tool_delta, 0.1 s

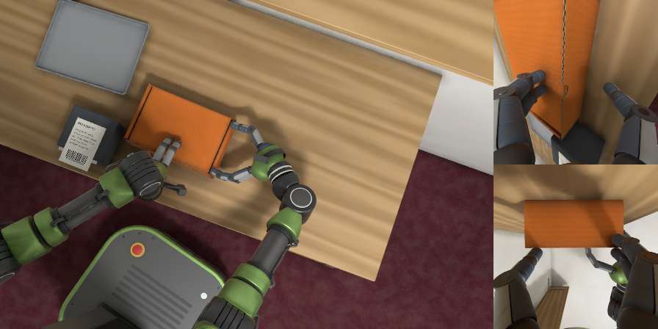R -43 1449 262, -83 44 35, -35 8 -93, 105, tips 0 -61 145, 12 61 147, -12 62 147. L -189 1475 236, 22 83 52, -32 56 -76, 86, tips 0 52 146, 12 -52 146, -12 -51 146. Base. Camera 2309, 0 99 15, 100 0 0

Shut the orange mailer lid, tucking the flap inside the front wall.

R502503499499503499479t500511501i500491501m500490501 L501493483499500500496t500501500i500502501m500506501 B500500500
